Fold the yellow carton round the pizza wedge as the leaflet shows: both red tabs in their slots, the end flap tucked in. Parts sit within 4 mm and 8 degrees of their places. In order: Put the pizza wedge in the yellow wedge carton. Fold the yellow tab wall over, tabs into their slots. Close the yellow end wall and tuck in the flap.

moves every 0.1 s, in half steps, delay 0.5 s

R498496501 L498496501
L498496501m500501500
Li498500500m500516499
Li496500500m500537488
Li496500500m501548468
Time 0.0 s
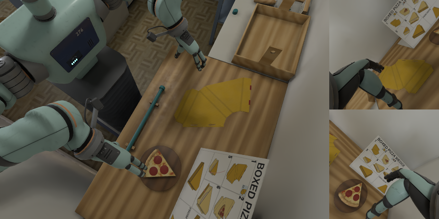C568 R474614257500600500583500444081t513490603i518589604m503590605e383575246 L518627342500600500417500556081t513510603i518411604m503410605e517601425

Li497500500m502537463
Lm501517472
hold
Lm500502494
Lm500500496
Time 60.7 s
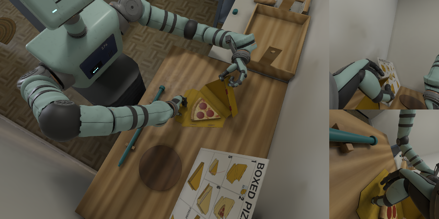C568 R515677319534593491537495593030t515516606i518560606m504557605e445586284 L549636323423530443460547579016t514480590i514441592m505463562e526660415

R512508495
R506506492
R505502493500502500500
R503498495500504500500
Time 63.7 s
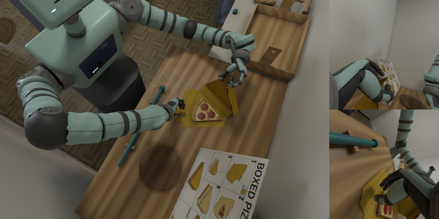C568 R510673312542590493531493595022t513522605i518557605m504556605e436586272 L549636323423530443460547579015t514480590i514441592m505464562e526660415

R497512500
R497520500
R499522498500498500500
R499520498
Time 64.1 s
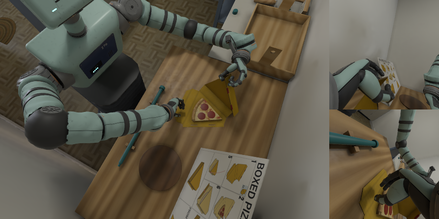C568 R510673312542591493531493595022t513522605i518557605m504556605e435585272 L549636323423530443460547579015t514480590i514441592m505464562e526660415

R497520500
R496514501
R497510500
Lm500501500
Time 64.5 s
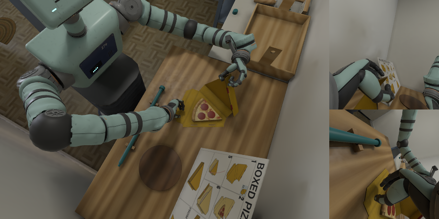C568 R510678312542591493530493595022t513522605i518557605m504556605e437589271 L549636323423529443460547579016t514480590i514441592m505463562e526660415

R499510498t503500500
Rt504500500i501500501
hold
R499512498t505500500i502500501
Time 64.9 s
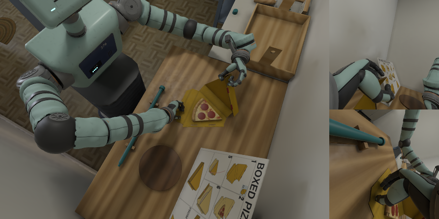C568 R510679312542590493530494595022t510522605i517557605m504556605e437591270 L549636323423530443460547579016t514480590i514441592m505463562e526660415

R499516498
R499518498
Rt506501500
R499518498498500501500
hold
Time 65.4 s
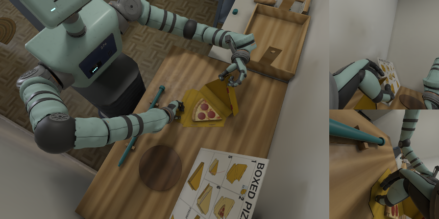C568 R510679312542590493530493595022t511522604i517556605m504556605e437591270 L549636323423530443460547579015t514480590i514441592m505464562e526660415

Rt507502500i502502501 Lt500499500i500501500
L504498502497490503500
L511498504495478504500
Rt507502500i502502501 L514500507494470505500
Rt508503500 L511500506494468505500
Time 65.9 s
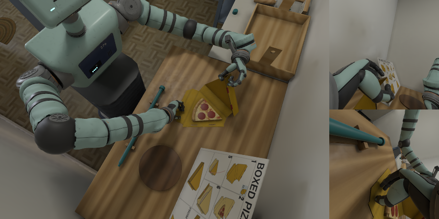C568 R510679312543590493530493595023t511521604i517556605m504556605e437592270 L549636323423530443460547579015t514480590i514441592m505464562e526660414

Ri502503501 L501500504500474497500m500500501
L491502502509480486500
Rt508503500i502503501 L490502501511488488500
hold
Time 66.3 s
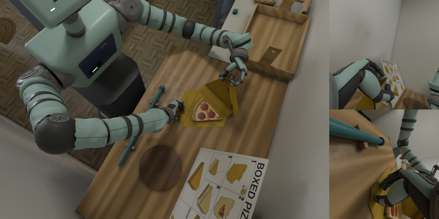C568 R510679312543590493530493595022t511521604i518556605m504556605e437592270 L551636324431526432448548571014t514480591i514442592m505464562e524664419

Rt509503500
Ri502503501 L499498498500500500500
L499498498
Rt509503500 L502496496
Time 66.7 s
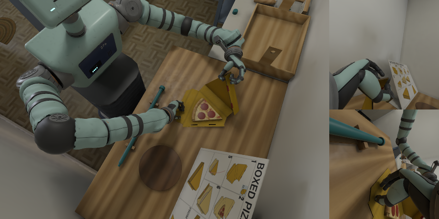C568 R510679312543590493530493595022t511521604i518556605m504556605e437592270 L551637324444533424441549564014t514479590i514442592m505463563e523664426

L506492492m500501500
L508490493498502501500
Rt510503500 L509492498497504503500
L507494499495502504500
hold
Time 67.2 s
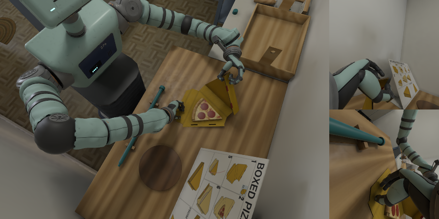C568 R510679312543590493530493595022t512522604i518556605m504556605e437592270 L551637324444533424441548564014t514479590i514442592m505463563e523663426

Ri501503501 L500498500500500500500
Rt510503499
hold
hold
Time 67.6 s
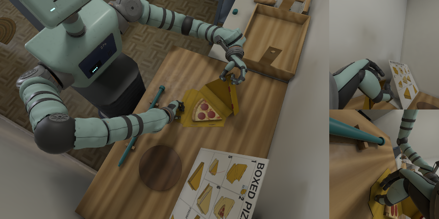C568 R510679312543590493530493595022t512522605i518557605m504556605e437592270 L553636323443532424441549565014t514479590i514442592m505464563e524663424

Rt511503499 L507498502500500503500
L515498505497500505500
L519500510494498508500
L519504515494498511500
L519506518492498512500
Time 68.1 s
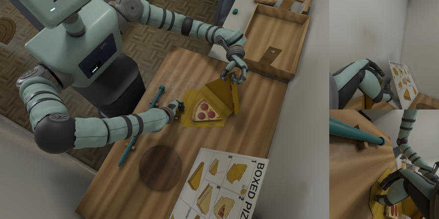C568 R510679312543590493530493595022t512522604i518557605m504556605e437591270 L553636323442531424441549565014t514479590i514442592m505464563e524663424

L517506517492498512500
Rt511502500 L509504511494498508500
hold
hold
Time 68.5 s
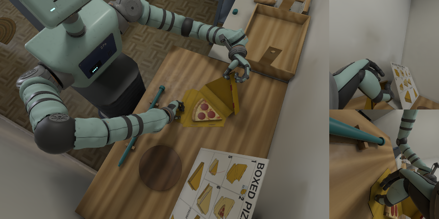C568 R510679312543590493530493595022t512522604i518557605m504556605e437592270 L557636325441524423438548562014t514479590i514442592m505464563e523665423

hold
hold
L500498497
hold
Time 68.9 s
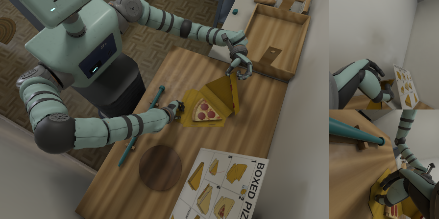C568 R510679312543590493530493595022t512522604i518557605m504556605e437591270 L559637328441517421434547559014t514479590i514442592m505464563e521667423

hold
L499498498
hold
Ri501504502
L499500498505506496500t501495500i501505500
L500500497512516489500
Rt511501500 L500500497516520488500i501505500
Ri501505501 L499500498513518491500t499502500i500505500
L498500501508512493500t499503500i500505500
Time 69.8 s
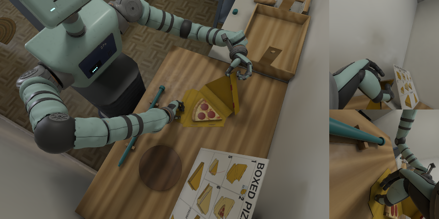C568 R510679312543590493530494595022t513522604i518556605m504556605e437591270 L559637328441517421434547559014t514479590i514442592m505464563e521667423

Ri501505500 L498500501505506496500i500505500
L500502503i501505500m500499500
Rt510500500 L500502503i501505500
L498500504i501505500
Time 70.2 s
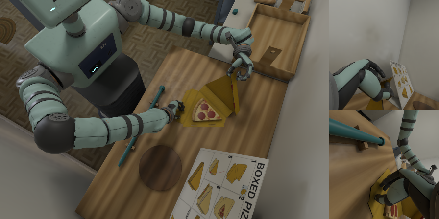C568 R510679312543590493529493595021t513523604i518556606m504556605e437591270 L558637328433529431446545571007t515476591i515448592m505464563e525661420

L498500504t500497499i500502498m500500499
Rt510499501 L500502503t501494498i501504497m500500498
Rt510498501 L500502503t501491497i501506495m500500497
Ri501503501 L498500501t501491497i501507496m500500497
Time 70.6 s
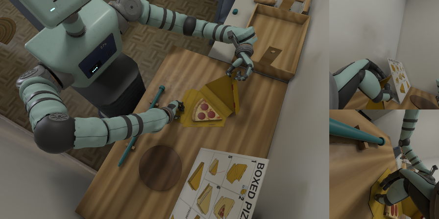C568 R510679312543590492530494595021t513523604i518557605m504556605e437591270 L558638328432531434449544574007t514478591i516454592m505463563e526660420

L498500501i501507497m500500497
Lt501493498m500500497
Rt509497500 Lt501492497i502508496
Lt501491497i502508495m500500497
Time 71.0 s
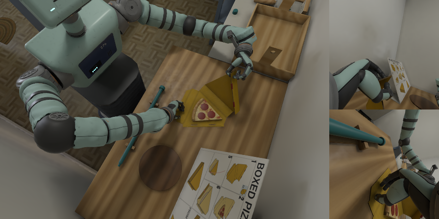C568 R510679312543590492530494595021t513524604i518557605m504556605e437591270 L558639329432531434449544574000t515473589i516458590m505463561e525660421

Lt501490496i502509495
Rt509497501i501503501
Lm500500498
Rt509497501
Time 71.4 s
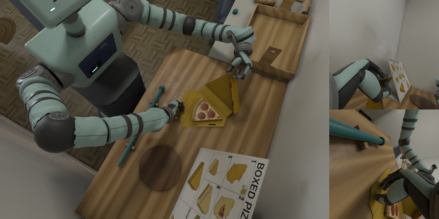C568 R510679312543590492530494595021t513523604i518557605m504556605e437591271 L558639330432531434449544573000t515472590i516459590m505463558e525661421

hold
Li502508494m500500498
hold
Rt509496501 L495498494502500499500
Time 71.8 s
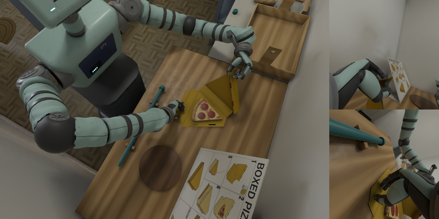C568 R510679312543590492530494595021t513523604i518556605m504556605e437591270 L558639330432531434449545573000t514472590i516460591m505462556e525661421

L473496475508504488500
Rt508496501 L448494455514508477500
Ri501504501 L437498446518508471500
L436502447520508472500
L435510450520510472500
L438518450519510473500
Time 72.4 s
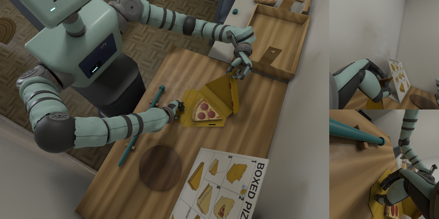C568 R510679312543590492530494595021t513522604i518556605m504556605e437591270 L555638327433535435451545575000t514472590i516460591m505462554e526660421

Rt507496501 L444526454520508474500
Ri501505500 L449530460522506473500
L456532464520504472500
L460532466520502472500
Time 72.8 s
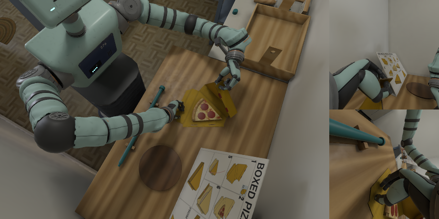C568 R510679312543590492530494595021t513522604i518556605m504556605e437591270 L542640316439558446466542584000t514472591i517460590m506462554e528655417

R499518498t507495501i502503501 L465534469520500472500i501506496m500501499
L469536474520500472500
L472538477519500473500
L473540478519500473500
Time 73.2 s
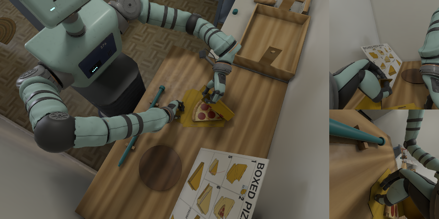C568 R510679312543590492530494595022t512523604i517557605m504556605e437591271 L531647308451578460477533592000t515473591i517461590m506462554e530650412

L477542480520502472500
Ri501502501 L479542482520502472500
L483544483522500473500
L487546488522500473500
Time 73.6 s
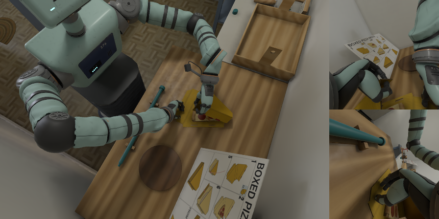C568 R510679312543590492530494595022t512522604i518558605m504556605e437591270 L524656303470592473483523596000t515473591i517461590m506462553e531646406

Rt507495502 L488546489522502473500
L491544489522502473500
L493538492523502475500
Rt507494501i502501501 L495530494523500475500t502488494i501505498
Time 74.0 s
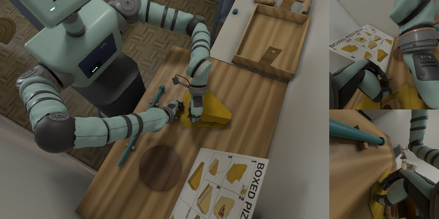C568 R510679312543590492530494595022t512522604i518557605m504556605e437591270 L520664300489598486486513598000t515473591i517461590m505462553e531644400

Rt507494501 L493518492517500483500
L492508491512502492500
L495502494
Rt506495501
